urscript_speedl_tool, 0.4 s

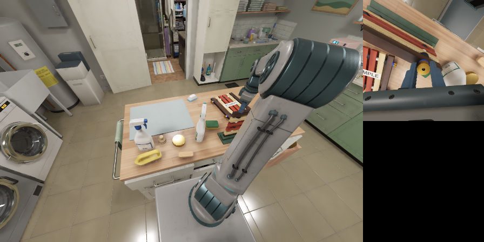R 333 451 494, 0 100 -1, -66 -1 -76, 24. Base. Head -14 48. Camera 725, 0 74 67, 100 0 0

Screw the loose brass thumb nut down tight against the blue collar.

speedl(in_tool([0.001, 0.001, 0.000, -0.01, -0.01, 2.01]), a=5)
rq_move(221)
set_base([0.000, 0.000, 0.000])
set_head([0.00, 0.00])
